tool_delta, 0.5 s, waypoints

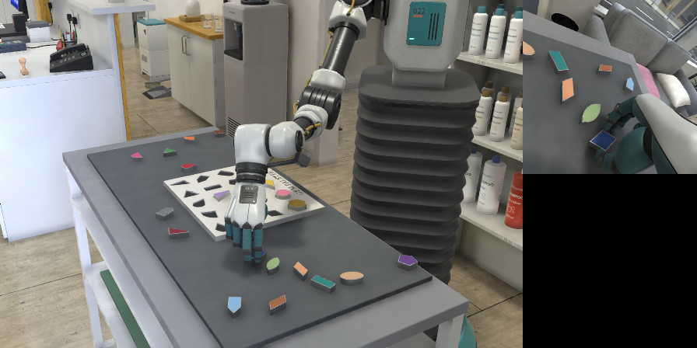R -14 594 944, 0 100 0, -12 0 -99, 28, tips 15 25 124, 24 66 125, 6 69 125, -10 40 66, -21 39 59. Base. Camera 1426, 0 41 91, 100 0 0

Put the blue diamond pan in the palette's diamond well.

R500499503500500500479t501516496i499492498m500491497r500500496l501500496 B500500500
